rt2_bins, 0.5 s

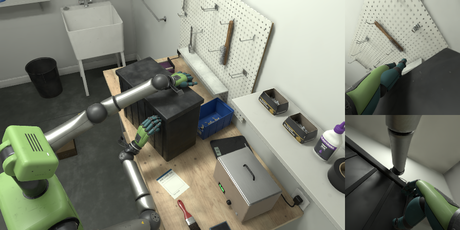R 617 106 1175, 100 -4 2, -2 0 100, 71, tips 12 1 124, 21 86 125, 4 87 125, -12 88 122, -27 90 109. L 851 179 1227, 37 12 -92, -92 -13 -38, 0, tips 64 -96 80, 23 -81 105, 5 -84 111, -13 -79 106, -33 -77 90. Camera 110 -617 2126, 45 54 -71, 78 -63 2

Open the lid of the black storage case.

0 129 127 132 128 128 128 136 128 138 127 128 123 128 128 125 128 128 128 128 128 128 128 128 128 128 128 128 128 255 128 128 128 128 128 128 128 128 128 128 128 128 129 132 126
